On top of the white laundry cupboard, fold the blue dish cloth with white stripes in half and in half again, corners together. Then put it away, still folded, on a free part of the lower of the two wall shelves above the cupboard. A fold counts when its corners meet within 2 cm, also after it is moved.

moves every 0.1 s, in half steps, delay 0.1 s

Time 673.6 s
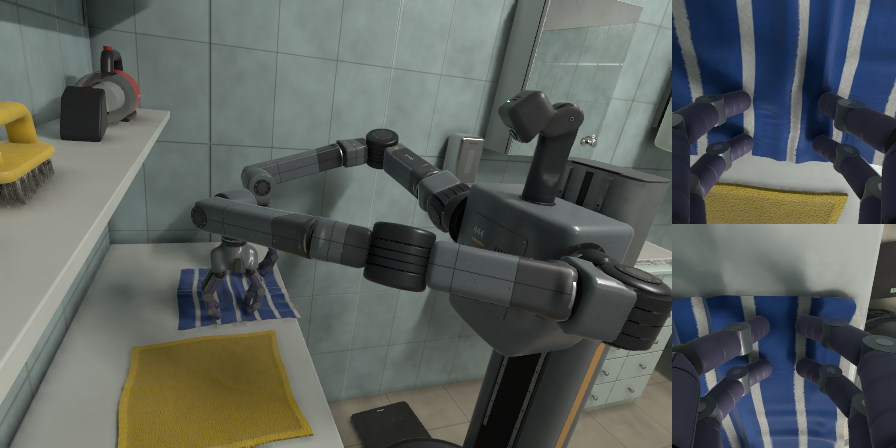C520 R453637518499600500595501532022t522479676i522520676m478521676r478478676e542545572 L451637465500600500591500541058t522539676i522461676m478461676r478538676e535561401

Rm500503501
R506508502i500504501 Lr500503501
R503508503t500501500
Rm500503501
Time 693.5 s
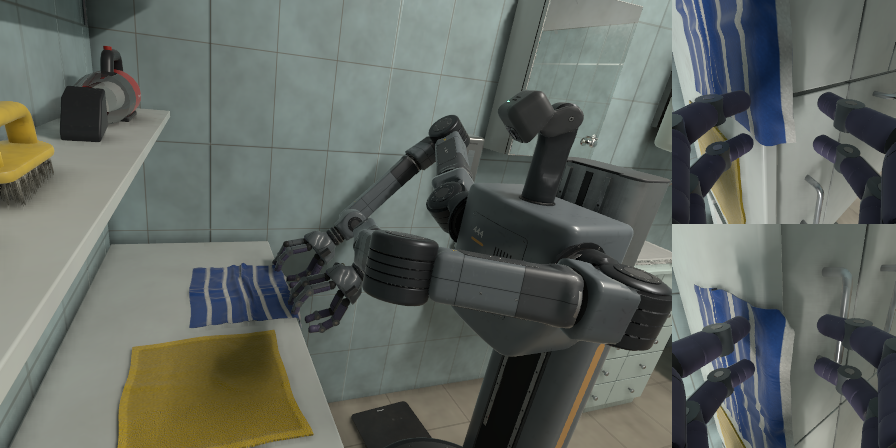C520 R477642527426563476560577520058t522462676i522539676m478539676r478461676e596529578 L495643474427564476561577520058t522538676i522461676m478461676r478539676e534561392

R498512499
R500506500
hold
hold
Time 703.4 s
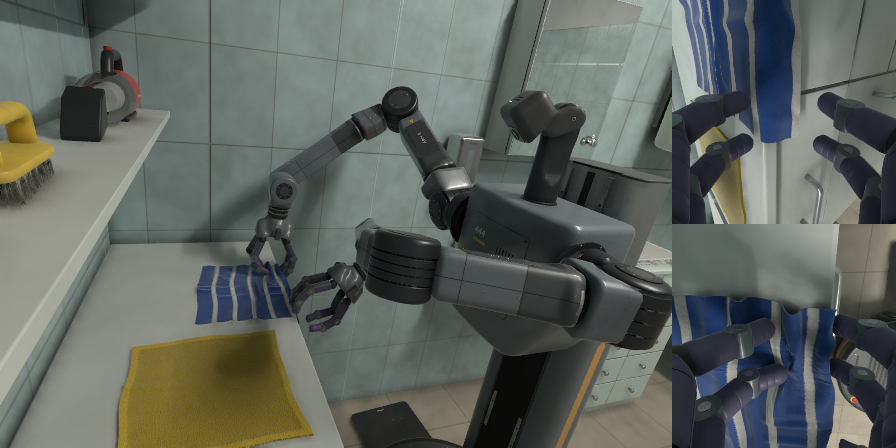C520 R463639522489599496594512531043t522486669i522549675m478549675r478496665e549512558 L496642475427564476560577520058t522538676i522461676m478461676r478539676e534561392

Rt500494504i500472497m500472497r500489507
Rt500492504i500475497m500475497r500489506
Rt500493503i500476497m500476497r500490504
R468498489t500493502i500478498m500479498r500489504
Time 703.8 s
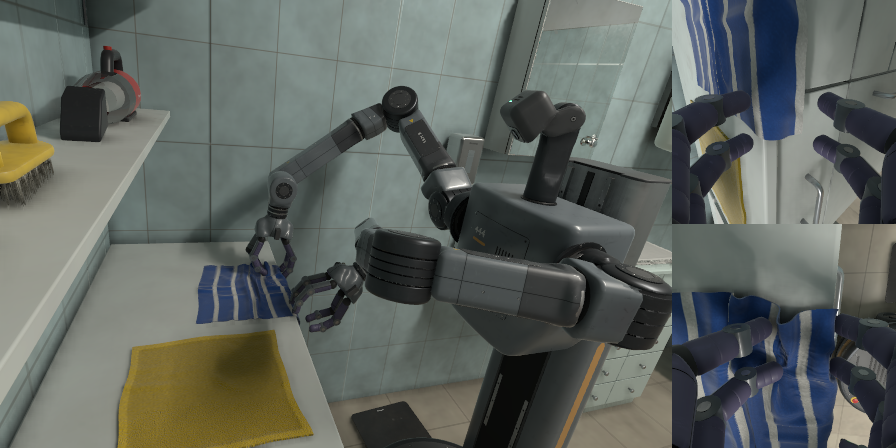C520 R462638522489599497594512532051t522481672i522552677m478553676r478489670e549512558 L496642474427564476560577520058t522538676i522461676m478461676r478539676e534561392

R487494497t500494502i500479499m500480499r500489504 L496504499
R507488504t500495502i500480499m500480499r500490504
R515478504t500496502i500482499m500482499r500492503
R510464503t500497501i500487499m500487499
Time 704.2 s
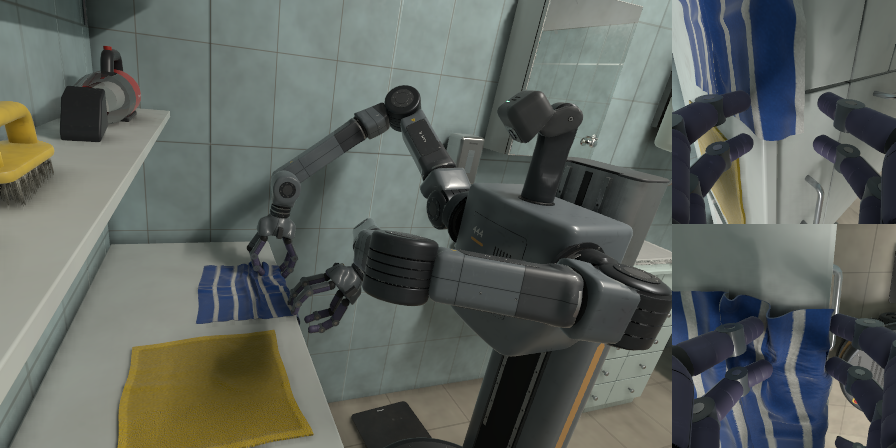C520 R463637522486599495594515532054t522473675i522547677m478548677r478478675e552511559 L495643474427564476561577520058t522538676i522461676m478461676r478539676e534561392

R505454504502500494500t500489500i500493499m500492499r500485501
R503454503504500485500t500490500i500501500m500499500e502492494
R500470500m500501500r500489500e498498499
Re499502502
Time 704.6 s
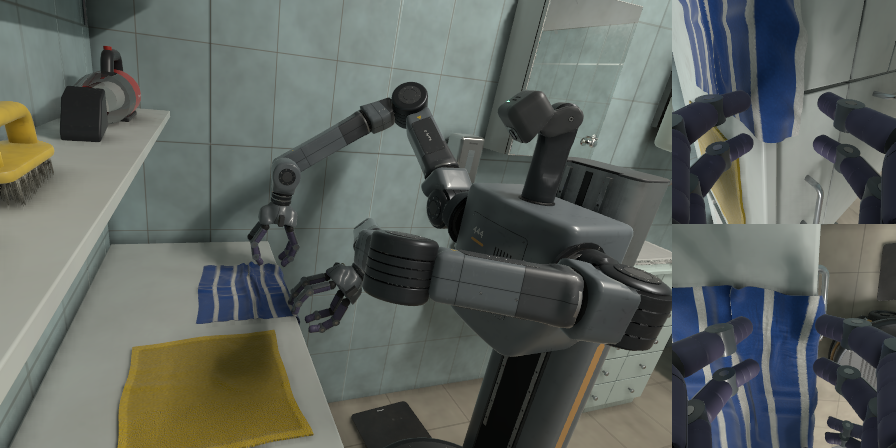C520 R464628523490599497594510532054t522464676i522537676m478537676r478466676e556508559 L495643474427564476561577520058t522538676i522461676m478461676r478539676e534561392

hold
hold
hold
hold
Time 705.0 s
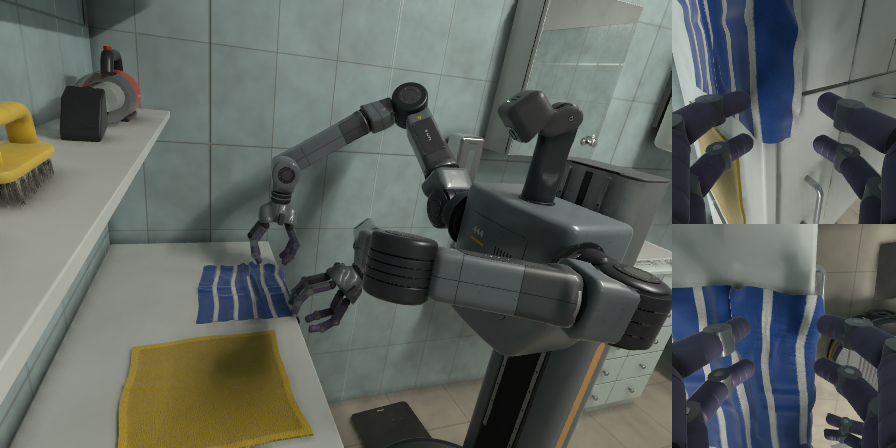C520 R465627523491600497594509532057t522462676i522539676m478538676r478461676e556509559 L495643475427564476561577520058t522538676i522461676m478461676r478539676e534561392

R500498497
hold
L500500500
R500500500
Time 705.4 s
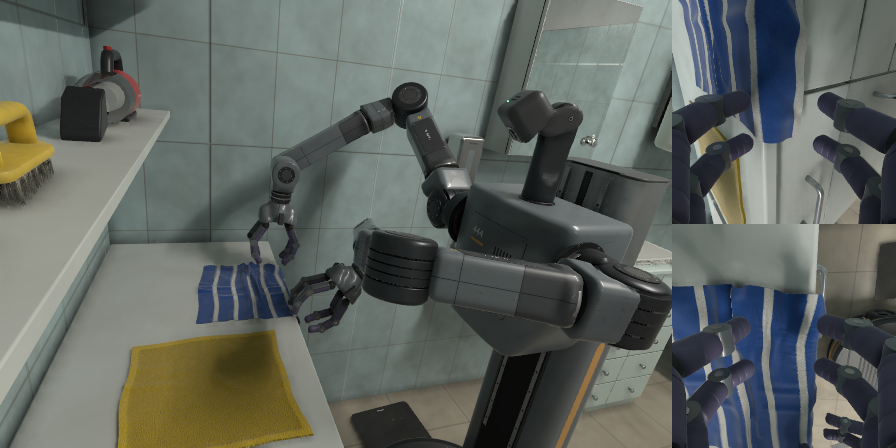C520 R465627523491600497594509532057t522462676i522539676m478538676r478461676e556508559 L495643474427564476561577520058t522538676i522461676m478461676r478539676e534561392

hold
hold
hold
hold
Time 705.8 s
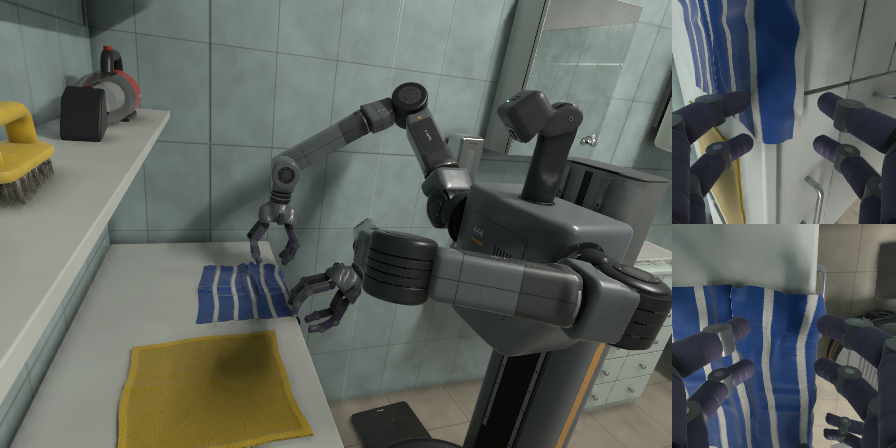C520 R465627523491600497594509532057t522462676i522539676m478538676r478461676e556509559 L495643474427564476561577520058t522538676i522461676m478461676r478539676e534561392

hold
hold
hold
hold
R470502470501500498500e460518495 L503494500
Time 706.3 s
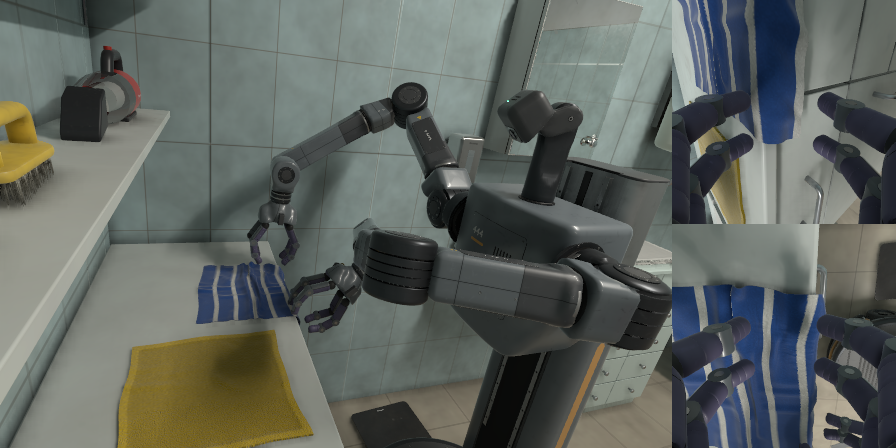C520 R465627523491600497594509532057t522462676i522539676m478538676r478461676e556509559 L495643474427564476561577520058t522538676i522461676m478461676r478539676e534561392

R439506442502500494500e423546499 L504488501
R429510436504500493500e412550490 L503488500
R432508441502500494500 L503490500
R436504442501500496500 L506486502
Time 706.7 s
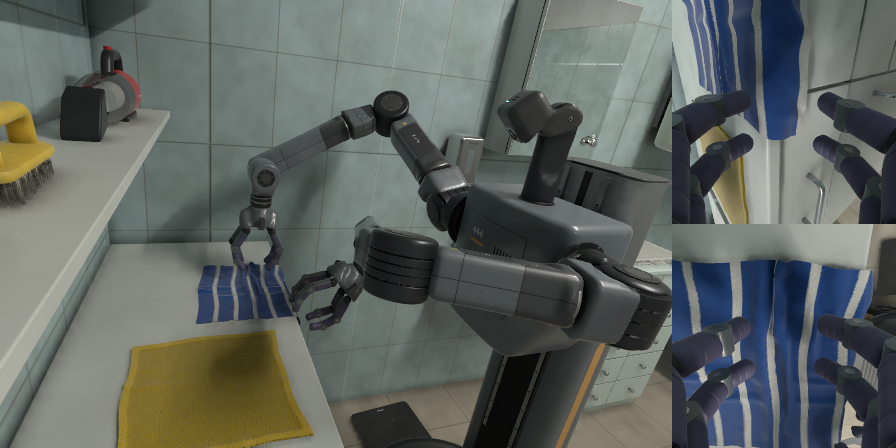C520 R452629512496600499595504532058t522462676i522539676m478538676r478461676e543516557 L496641475427564476561577520058t522538676i522461676m478461676r478539676e534560392

R436502439501500496500 L509486502
R442512444 L506488499
R456524459501500498500 L501492498
R477532478e467528486 L502496501
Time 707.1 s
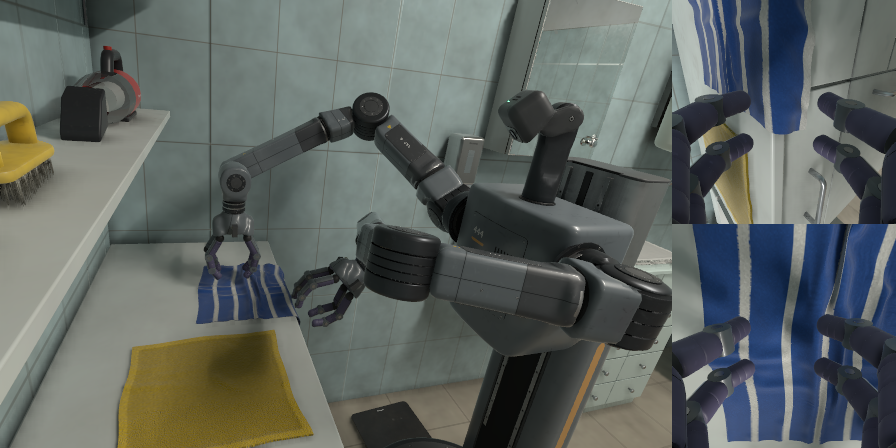C520 R440631500500600500595500532058t522462676i522539676m478538676r478461676e527519545 L497638475427564476561577520058t522538676i522461676m478461676r478539676e534559392

R491532492e484530507
R497524500
hold
hold
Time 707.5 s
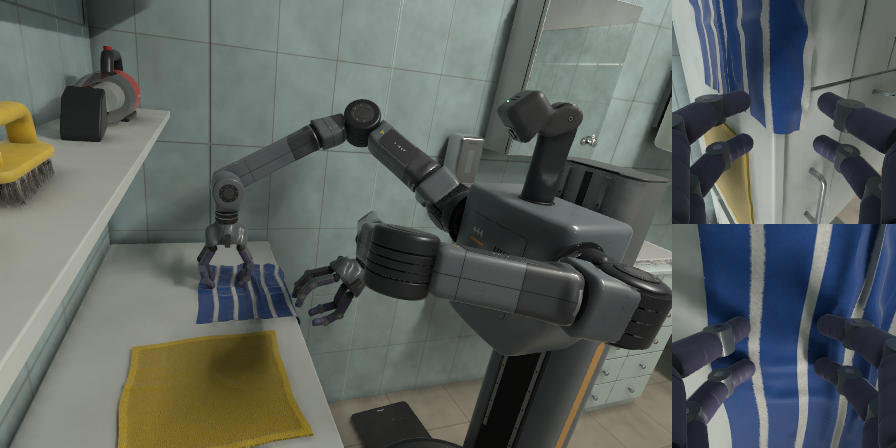C520 R437637498500600500595500532058t522462676i522539676m478538676r478462676e521524543 L497638475427564476561577520058t522538676i522461676m478461676r478539676e534559392

hold
hold
Ri500499500
R496504499
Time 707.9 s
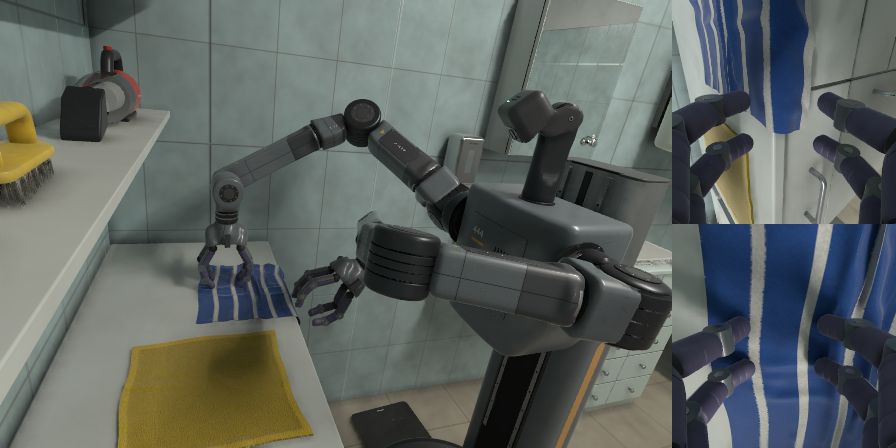C520 R437636498500600500595500532058t522462676i522539676m478539676r478462676e521524543 L497638475427564476561577520058t522538676i522461676m478461676r478539676e534559392

R484504494500498500500 L498500499
R475504492r500499501 L498500499
R475504492500498500500m500500501
R475504492
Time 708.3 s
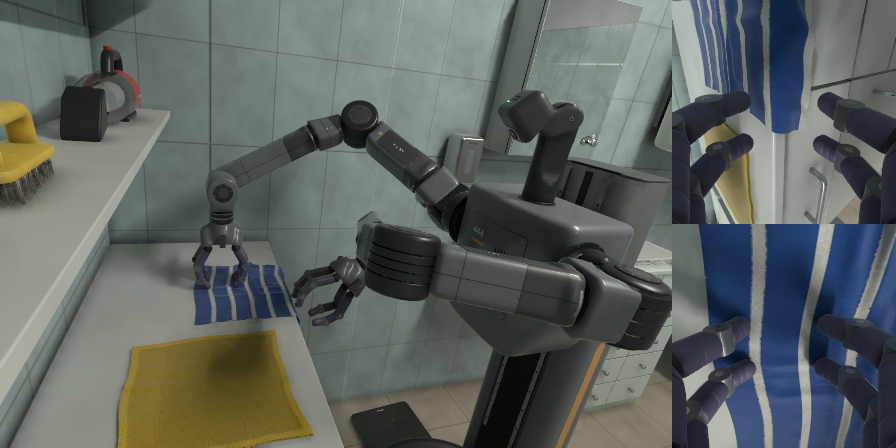C520 R434637496500600500595500533058t522462676i522539676m478539676r478463676e519525541 L497638475427564476561577520058t522538676i522461676m478461676r478539676e534559392

R475504492499498502500r500497501
R475504492499496502500
R474504494
R474504491m500498500
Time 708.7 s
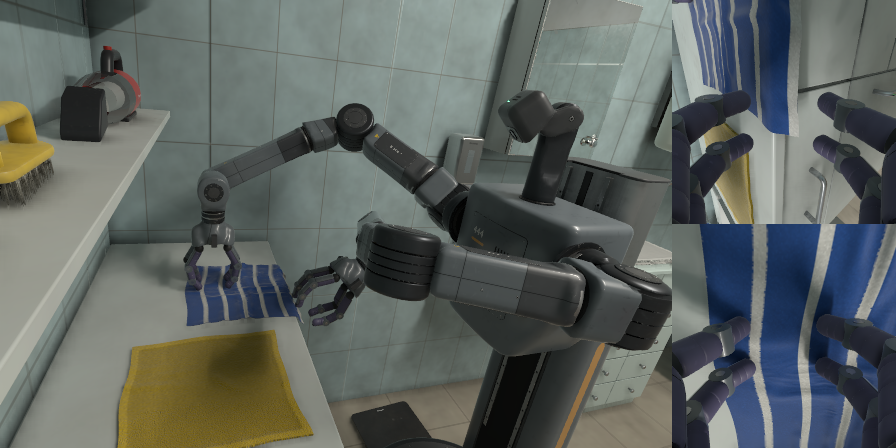C520 R429636495500600499594500534057t522462676i522539676m478540676r478462676e516527537 L497638475427564476561577520058t522538676i522461676m478461676r478539676e534559392

R475504492502498501500r500497500
R475504492
R474504491500498500500
R481504495500498500500
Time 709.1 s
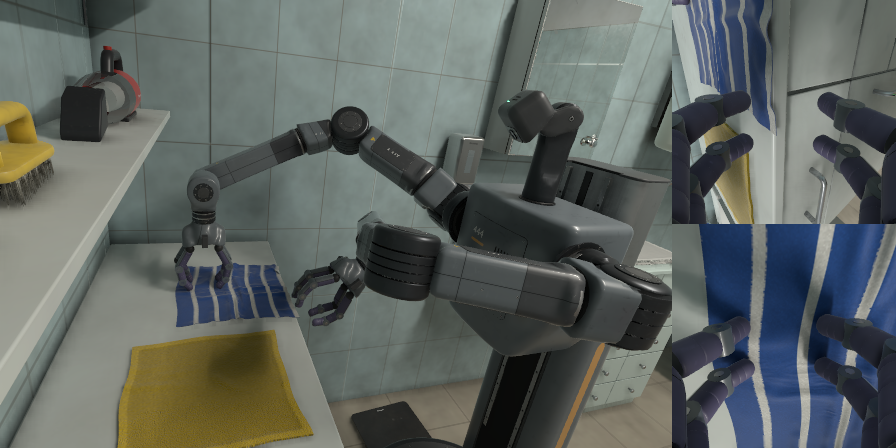C520 R423636493501600500593500536057t522462676i522538676m478539676r478461676e513529533 L497638475427564476561577520058t522538676i522461676m478461676r478539676e534559392

R491504498
Rm500499499
hold
hold
Ri500501500m500501500
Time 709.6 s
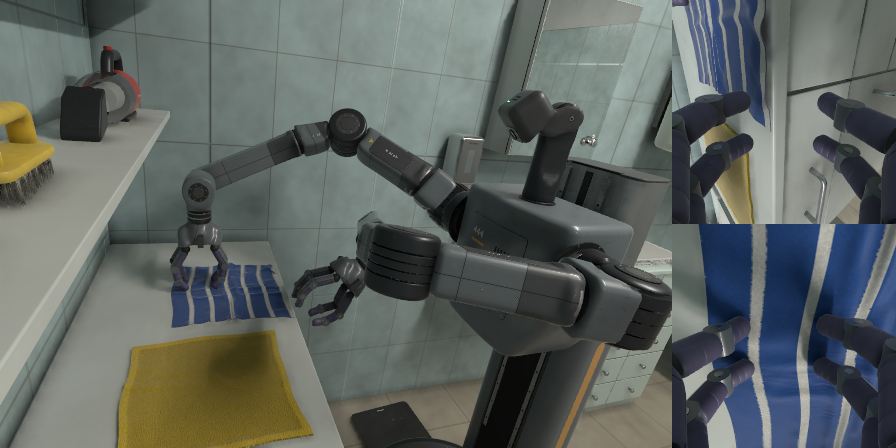C520 R421637492501600499593500536057t522462676i522538676m478538676r478461676e511530531 L497638475427564476561577520058t522538676i522461676m478461676r478539676e534559392

R502494501t500505500i500495500m500496500r500504500
R511474509i500495500r500505500
R522460521t500505500i500495500
R542466537500502500500t500501500
R557480550500504500500t500511497i500484496m500485496r500516496
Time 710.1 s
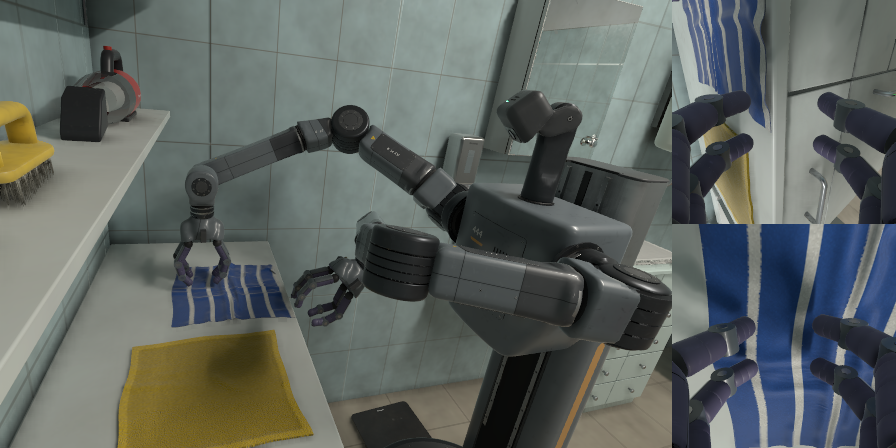C520 R423632494500600500593500536048t522467676i522534676m478534675r478465676e514527534 L497638475427564476561577520058t522538676i522461676m478461676r478539676e534559392

R562488557t500501500i500499500m500500501r500501500
R562492557500502500500i500502501m500502501r500499501
R562492557501504498500
R562490557
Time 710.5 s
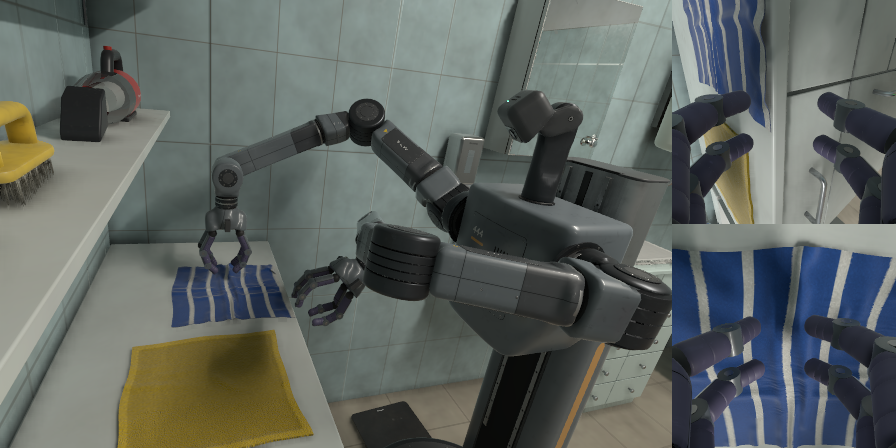C520 R436629506499600499594501534040t522470675i522530675m478530675r478470675e526523548 L497638475427564476561577520058t522538676i522461676m478461676r478539676e534559392

R563490555501502498500
R556494549501502498500
R530498527
hold
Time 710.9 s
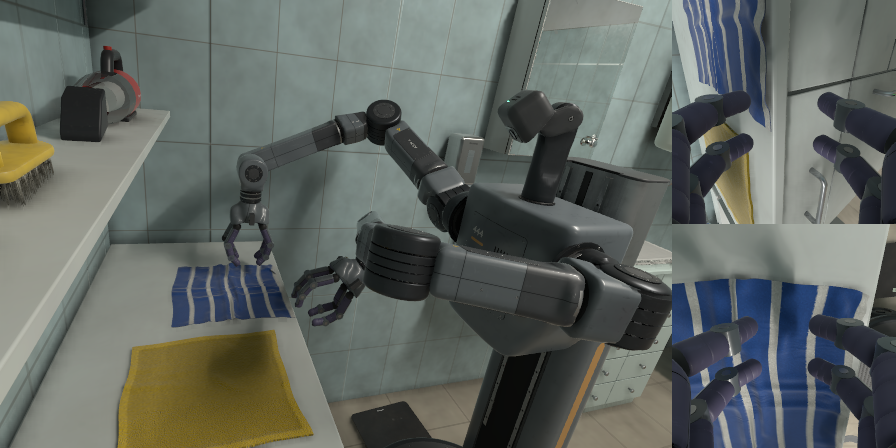C520 R449627518499600499595502532044t522468676i522532676m478532676r478468676e540523561 L497638475427564476561577520058t522538676i522461676m478461676r478539676e534559392

R500500500
hold
hold
hold
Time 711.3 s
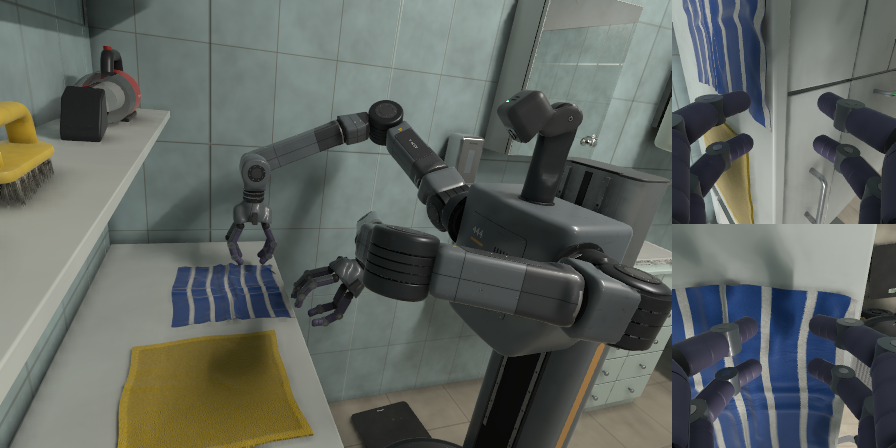C520 R450627519500600500595501532044t522468676i522532676m478532676r478468676e540523561 L497638475427564476561577520058t522538676i522461676m478461676r478539676e534559392

R522512508
R543526517501502498500
R544530519
R533530514
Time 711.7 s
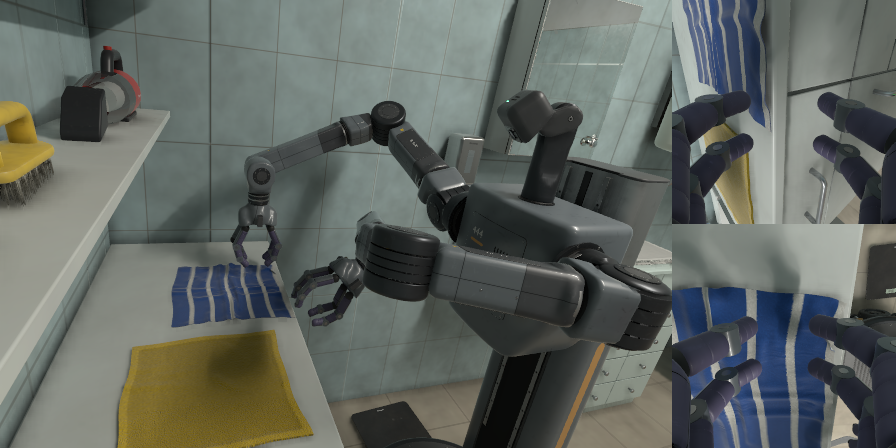C520 R455630521500600500595500532044t522468676i522532676m478532676r478468676e544524564 L497638475427564476561577520058t522538676i522461676m478461676r478539676e534559392

R516530508
R506528502
R500518500
hold
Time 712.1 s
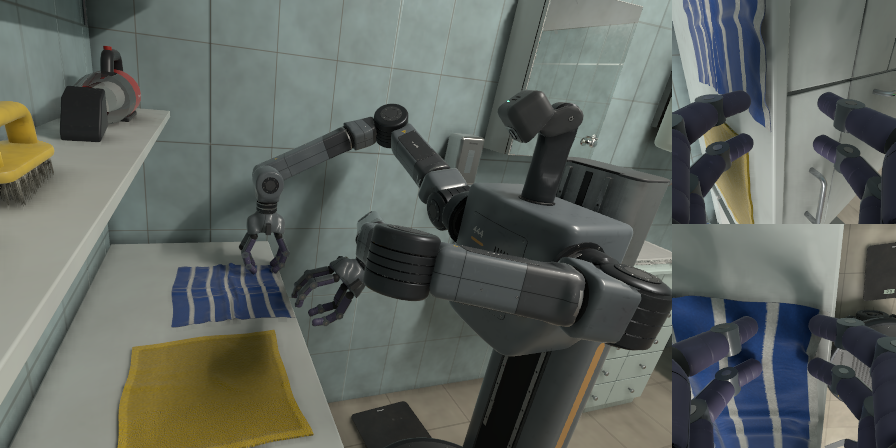C520 R459635523500600500595500531044t522468676i522532676m478532676r478468676e545525566 L497638475427564476561577520058t522538676i522461676m478461676r478539676e534559392

hold
Rm500500501r500499500
Ri500501500
hold
hold
Rr500499500
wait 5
Rm500501501
Ri500501501
hold
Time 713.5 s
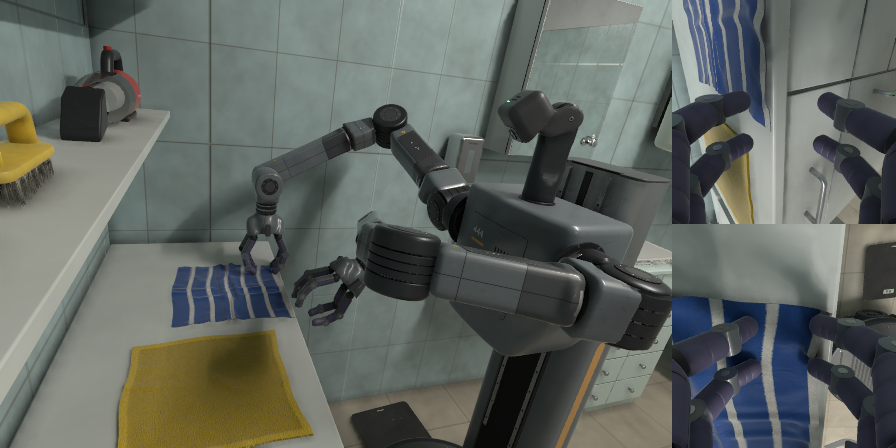C520 R459636523501600500595499532044t522468676i522532676m478532676r478468676e545526566 L497638475427564476561577520058t522538676i522461676m478461676r478539676e534559392

hold
hold
Ri500501500m500502500
hold
hold
Rm500502501
Rr500500501
hold
hold
hold
hold
Rr500499500
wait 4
Rr500499500
hold
hold
Ri500499500
Ri500499500
Ri500499500
Ri500501500
Ri500501500
Ri500501500
Ri500499500
Ri500499500
Ri500499500r500499499
Ri500501500
hold
Rr500500501
hold
hold
Rr500501500
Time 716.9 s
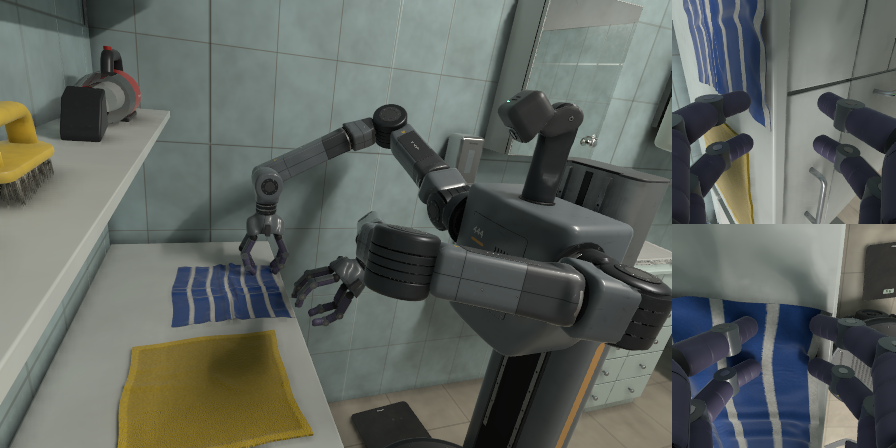C520 R459636523501600500595499531045t522468676i522532676m478532676r478467676e545526566 L497638475427564476561577520058t522538676i522461676m478461676r478539676e534559392

hold
Ri500500501
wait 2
R500492500 L487502500
R500482500i500500499 L474504500
R497478495i500500499 L470506499
R492480488499500502500m500499499 L470506496
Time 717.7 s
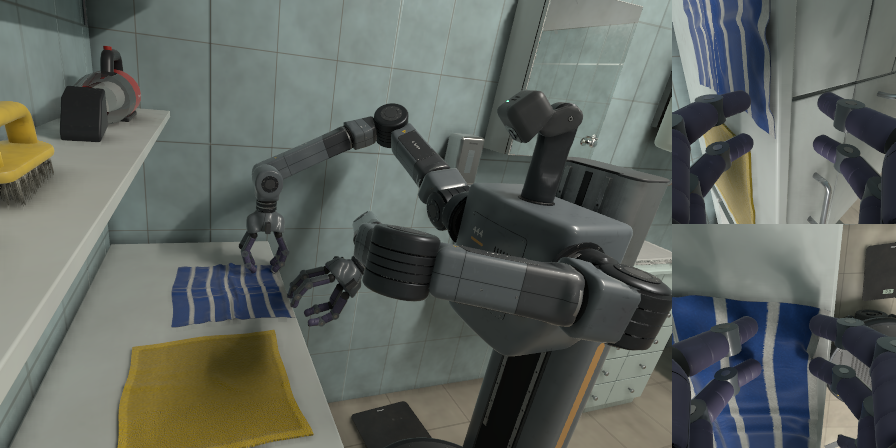C520 R459635523500600500595500531044t522468676i522532676m478533677r478468676e546525566 L494638475427564476561577520058t522538676i522461676m478461676r478539676e534559392

R484486482 L471506494
R480494481 L474508491
R486500486 L484506494500500500500
hold
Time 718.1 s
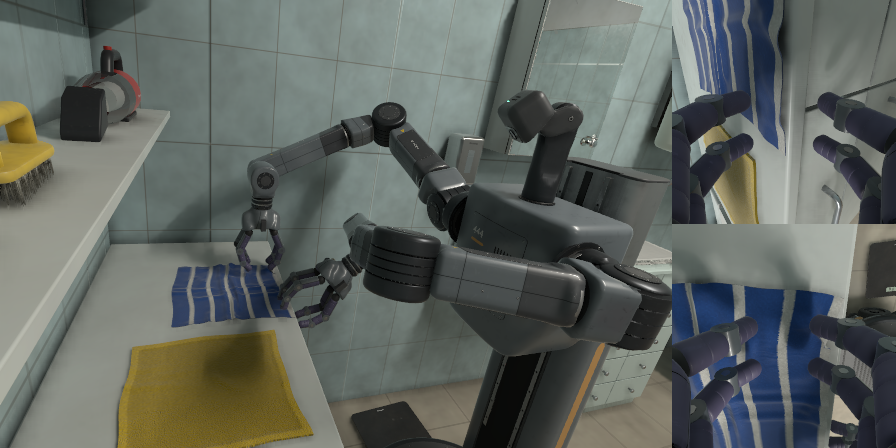C520 R456632519500600500595500531044t522468676i522532676m478532676r478468676e543524564 L488640474427564476561577520058t522538676i522461676m478461676r478539676e534559391

hold
hold
hold
R500500500
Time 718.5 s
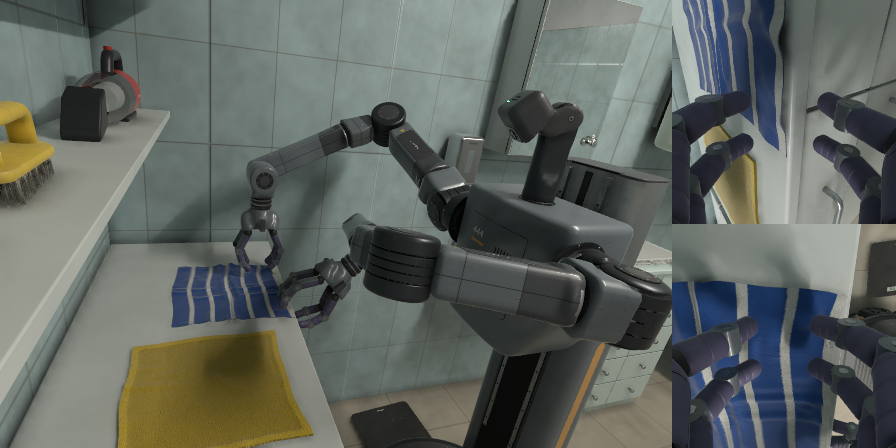C520 R456632519500600500595500531044t522468676i522532676m478532676r478468676e543524564 L488640474427564476561577520058t522538676i522461676m478461676r478539676e534559391

R500506500 L500506497
R500514500 L501514498
R500522500 L500520500
R499524502 L500522500
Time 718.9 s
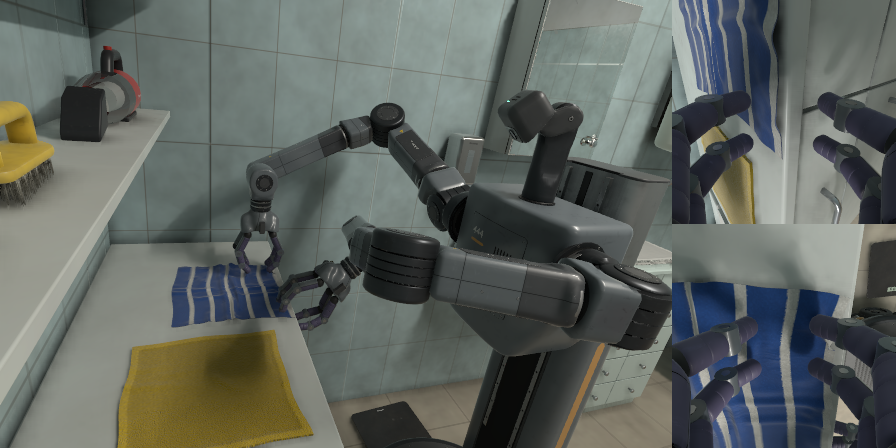C520 R455634519500600500595500531045t522468676i522532676m478532676r478468676e542525564 L488642473427564476561577520058t522538676i522461676m478461676r478539676e534560391

R499518502 L501518498
R500508500 L503508500499500502500
hold
hold
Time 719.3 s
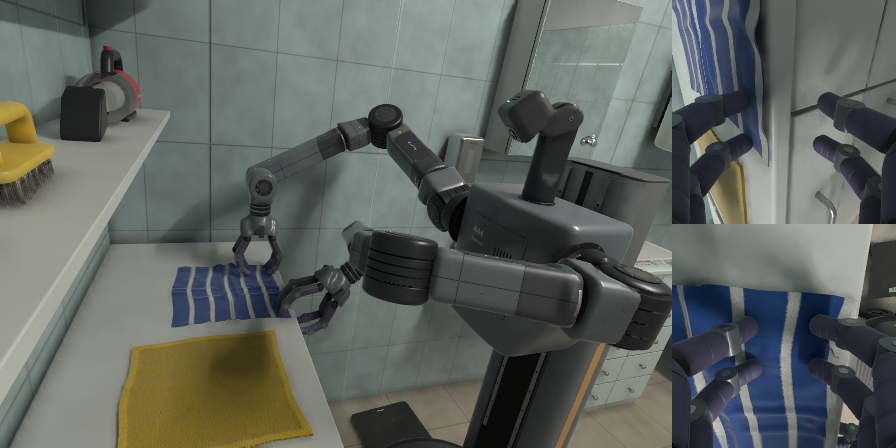C520 R455637519500600500595500531045t522468676i522532675m478532676r478468676e541526563 L488645473427563475560577520058t522538676i522461676m478461676r478539676e534561392

Ri500500501m500500501 Lm500501500
Rr500499500
R503504500
R510504503 L506500502
R519504505 L515500504
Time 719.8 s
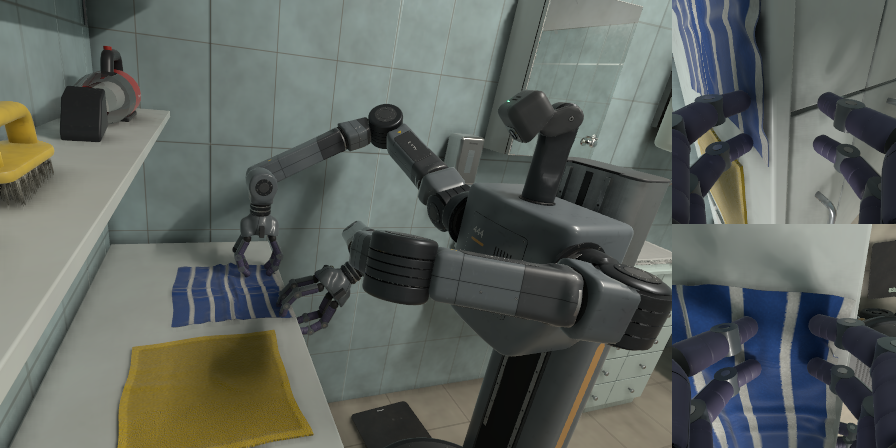C520 R455636519500600500595500531044t522468676i522532676m478532676r478468676e541526563 L488645473427563475560578520058t522538676i522461676m478461676r478539676e534561392

R523504506 L521500507
R525504508 L521500507m500502500
R525504508i500503500m500503500 L521500507e500508503
R523504506 L518500507
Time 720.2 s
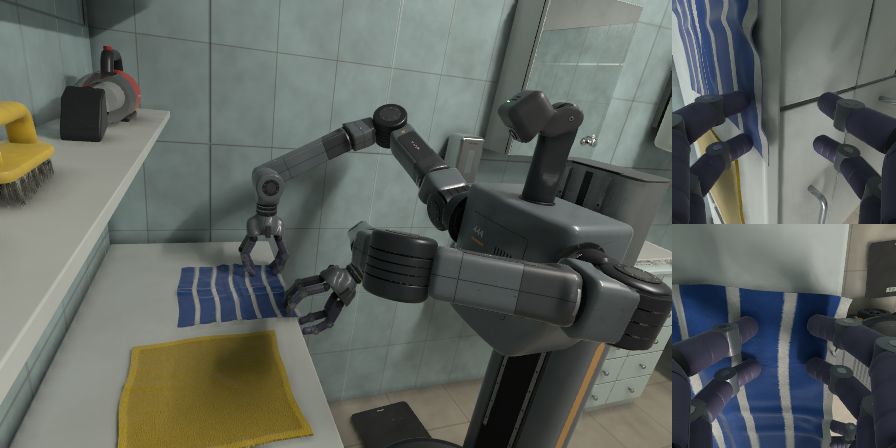C520 R460636521499600500595501531042t522468676i522530676m478531676r478467676e545525566 L492645475426563475560578520058t522538676i522461676m478461676r478539676e534561393

R516504503i500504501 L510502503
R506504502m500503501r500501500
L500500500
hold
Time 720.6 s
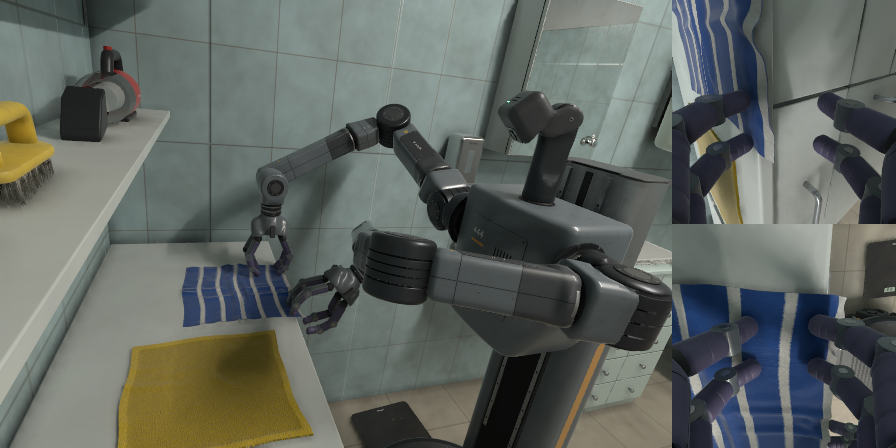C520 R463637521499600500595501531044t522468676i522531676m478532676r478467676e547525567 L494645475426563475560578520058t522538676i522461676m478461676r478539676e534562394

Ri500503501
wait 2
L499502502
hold
Ri500504501
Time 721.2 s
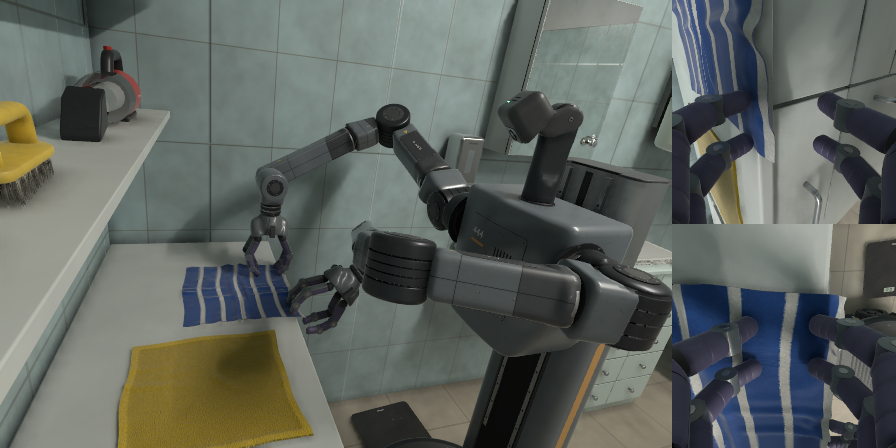C520 R462636521500600500595500531044t522468676i522532676m478532676r478468676e547525567 L494645476427563475560578520058t522538676i522461676m478461676r478539676e534562394

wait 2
R509480502498498509500t500493500i500511501m500510501r500493500e530470499 L500490500
R516458506495498519500i500512501m500511501e562442494 L500480500i500501500
R525458510493500528500i500506500m500506500e583440496 L504482498
R534476515490500531500i500499499m500500499e591454500 L505492497m500499500
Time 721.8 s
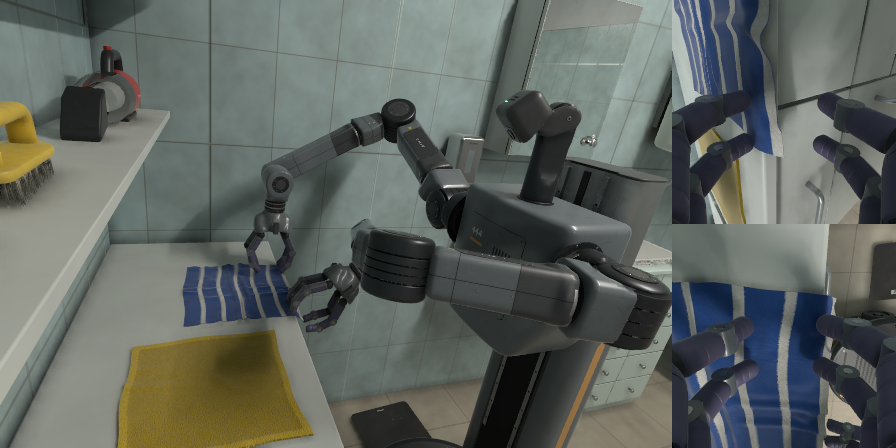C520 R463632522493600498594507532058t522463676i522541677m478539677r478463676e554519566 L494643476427563475560577520058t522538676i522461676m478462676r478539676e534561394

R536490519489500532500i500497499m500498499e597470505 L503498497501500498500
R537496521489500532500e600486510 L500500497
R539498519489500532500i500498500m500499500e602498512 L501500496
R539496519489500532500 L504500495
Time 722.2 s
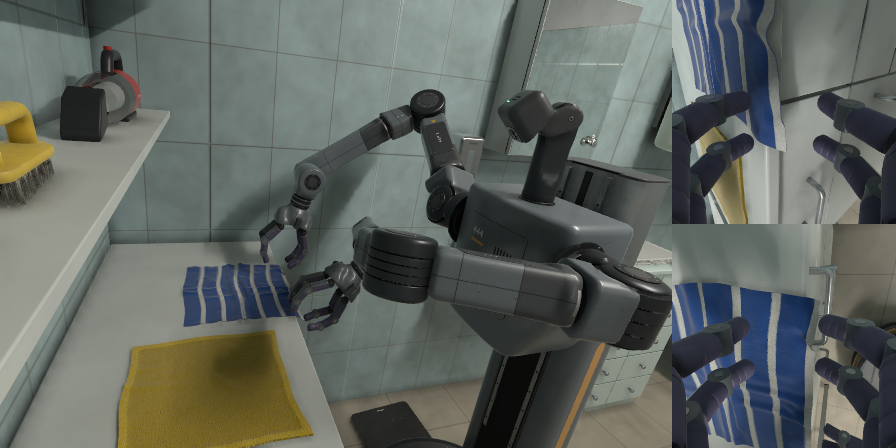C520 R470629526469594490589533530059t522461676i522540676m478539676r478461676e575512567 L494642475427564476561577520057t522538676i522462676m478461676r478539676e534561393

R537500518490500531500 L504500495
R533508514490500531500 L503498497
R518530510490500531500 L500500497
R505552504489500529500
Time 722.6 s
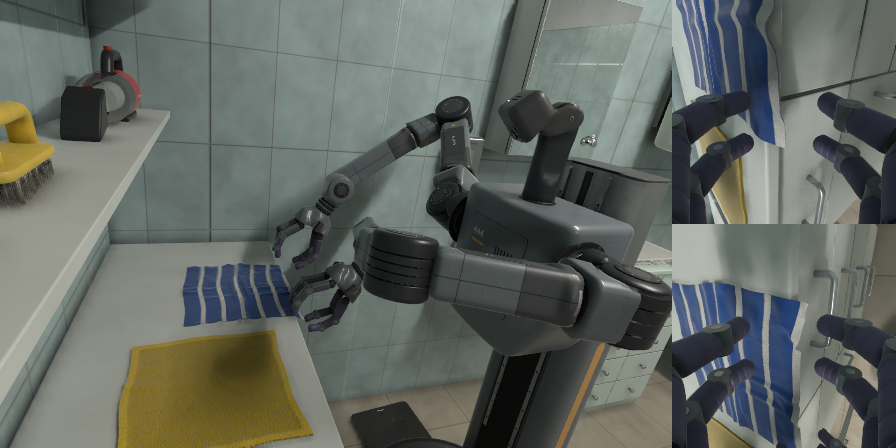C520 R477628529449584484580554527058t522461676i522539676m478539676r478461676e596515570 L495642474427564476561577520057t522538676i522462676m478461676r478539676e534560392

R499558502490500525500
R499552502492500522500
R500546500493500521500
R501528498497500513500
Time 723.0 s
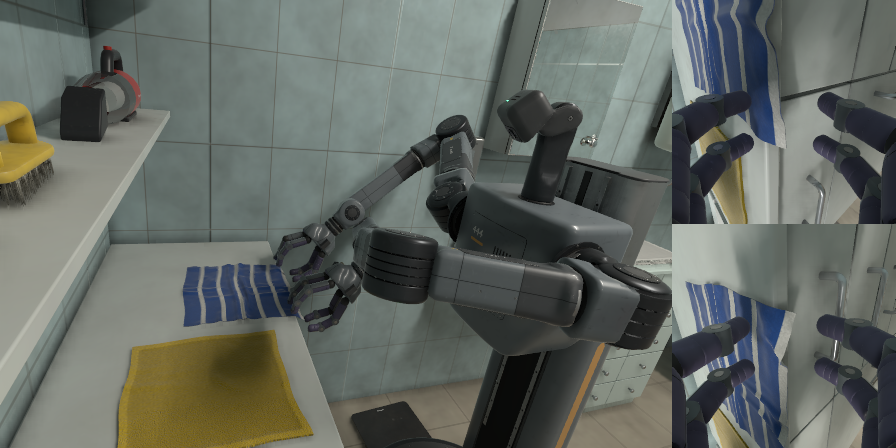C520 R477638529432570477566572522058t522461676i522539676m478539676r478461676e601530577 L495642474427564476561577520057t522538676i522462676m478461676r478539676e534560392

R503510500
hold
hold
R486498520 L501498477
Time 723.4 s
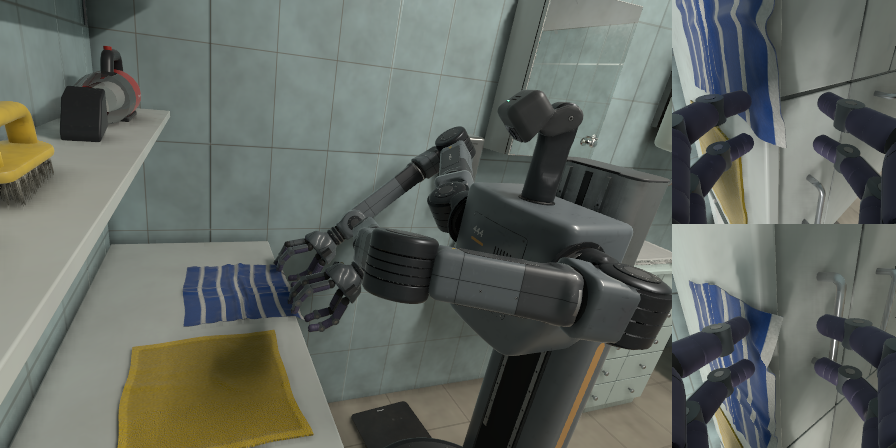C520 R477643529427564475560577521058t522461676i522539676m478539676r478461676e603537579 L495642474427564476561577520057t522538676i522462676m478461676r478539676e534560392

R472496540498502499500e528556510 L502496457
R465494539e512548510 L494496454
R464494528e492524509 L486496460
R464494512e471504507 L477498471
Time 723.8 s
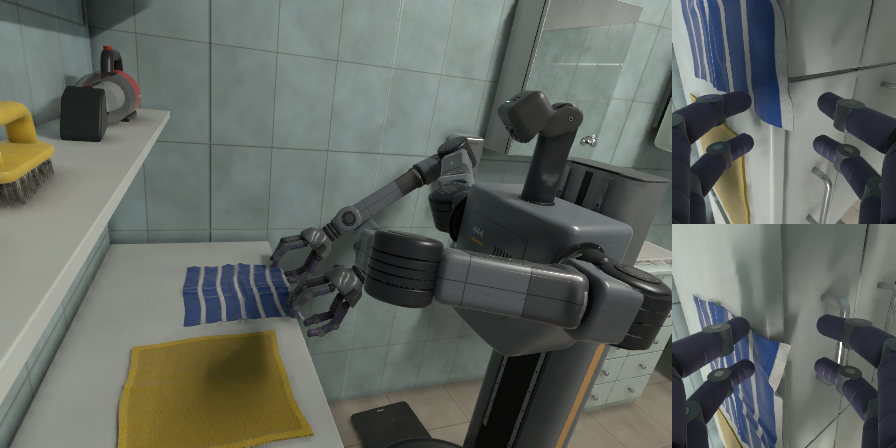C520 R473642534427564476561577520058t522461676i522539676m478539676r478461676e606546581 L495642468427564476561577520057t522538676i522462676m478461676r478539676e534559385

R468496497 L473498483
R482498493 L481498492
hold
hold
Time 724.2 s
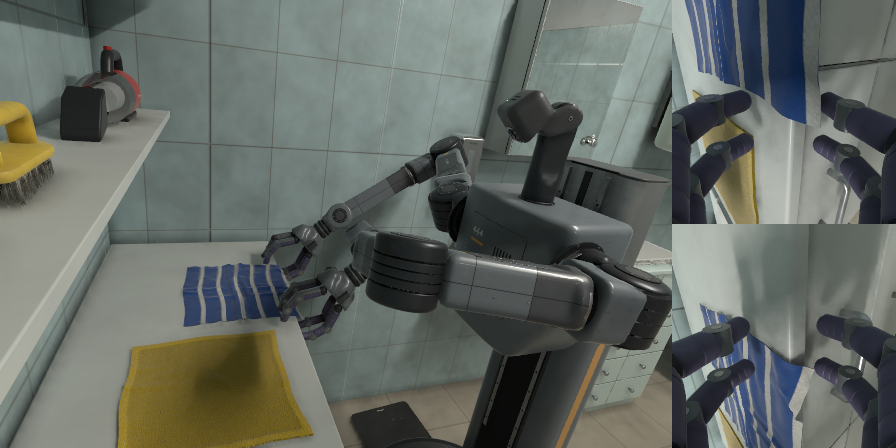C520 R466641536427564475561577520058t522461676i522539676m478539676r478461676e600545582 L490641463427564476561577520057t522538676i522462676m478461676r478539676e534557381

hold
R502498501t500503500i500497500m500497500r500503500 L503498503t500497500i500503500m500503500r500496500
R503498503t500505500i500495500m500495500r500505500 L503496503t500495500i500505500m500505500r500495500
R506496502i500495500m500495500 L504496501t500495500i500505500m500505500r500494500
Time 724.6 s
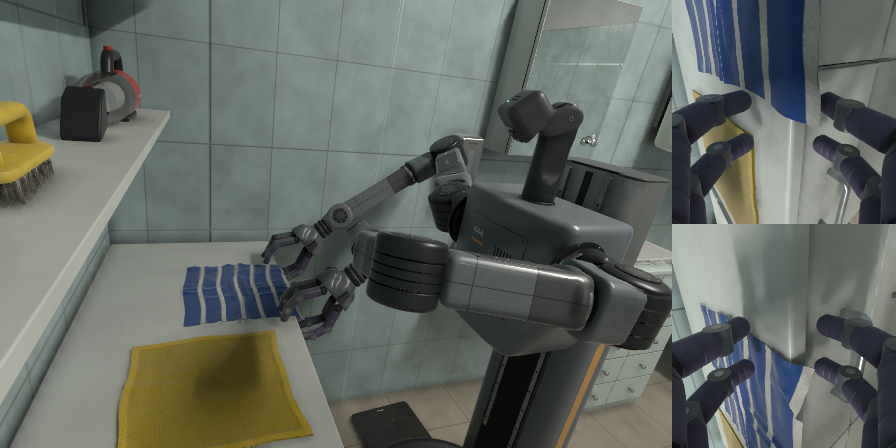C520 R466641536427564476561577520058t522461676i522538676m478539676r478461676e600545582 L490641463427564476561577520057t522538676i522462676m478461676r478539676e534557381

R506494502t500505500i500495500m500495500r500505500 L507496501t500495500i500505500m500505500r500494500
R504494501t500505500i500495500m500495500r500505500 L507496501t500495500i500505500m500505500r500494500
R504496501t500505500i500495500m500495500r500505500 L504496501t500495500i500505500m500505500r500494500
R504498501t500505500i500495500m500495500r500505500 L503496503t500495500i500505500m500505500r500494500
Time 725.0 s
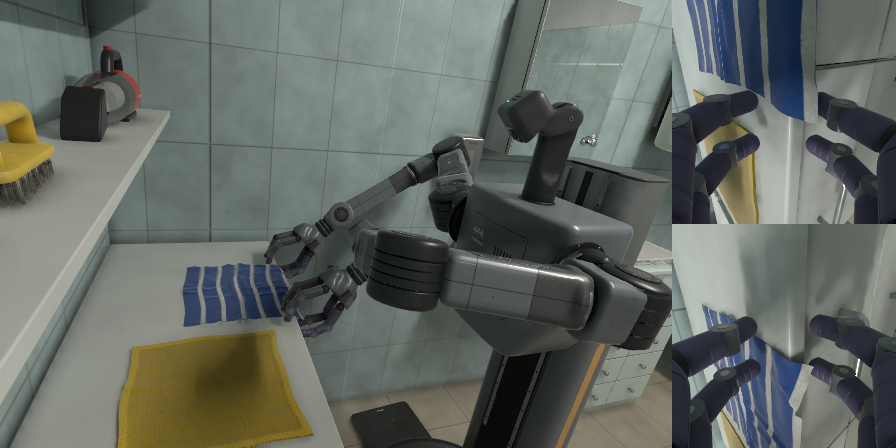C520 R467640537427564476561577520044t522469676i522532676m478532676r478468676e602545582 L491640463427564476561577520043t522531676i522468676m478468676r478531676e534557381

R506496499t500505500i500495500m500495500r500505500 L504496501t500495500i500505500m500505500r500494500
R507496501t500504500i500495500m500495500r500505500 L504496501t500495500i500505500m500505500r500494500
R506496502t500504500i500495500m500495500r500505500 L504494501t500495500i500505500m500505500r500494500
R504496501t500504500i500495500m500495500r500505500 L504494501t500495500i500505500m500505500r500494500
